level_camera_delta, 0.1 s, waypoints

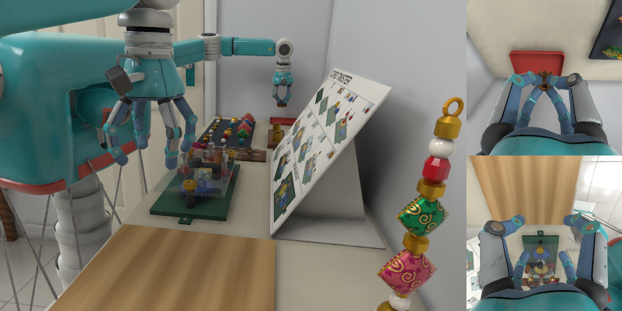R -106 144 408, 0 100 0, -61 0 79, 80, tips 0 -47 123, 46 0 123, 0 46 123, -46 0 123. L 209 213 1267, 6 98 18, -78 16 -60, 13, tips 0 13 120, 13 0 120, 0 -13 120, -13 0 120. Base. Camera 314, 1 34 94, 100 -3 0

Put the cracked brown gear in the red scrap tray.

R500500500501500500499t500500500i500500500m500500500r499500500 L505519517500500500487t500473479i463500464m500537465r537500466 B500500500
